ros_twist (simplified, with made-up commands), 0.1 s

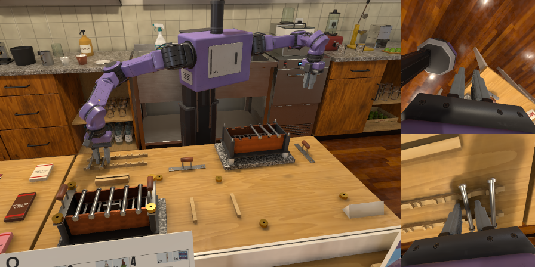R 170 -639 23, -1 0 -100, -41 -91 0, 30. L 370 331 213, 0 0 -100, 100 6 0, 18. Base. Camera 1112 -771 636, -73 47 -49, 54 84 0

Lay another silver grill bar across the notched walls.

right_twist: {linear: {x: 0.000, y: 0.000, z: -0.003}, angular: {x: 0.00, y: 0.00, z: 0.00}}
right_gripper: {position: 0.000}
left_twist: {linear: {x: 0.000, y: 0.000, z: 0.000}, angular: {x: 0.00, y: 0.00, z: 0.00}}
left_gripper: {position: 0.018}
cmd_vel: {linear: {x: 0.000, y: 0.000}, angular: {z: 0.00}}
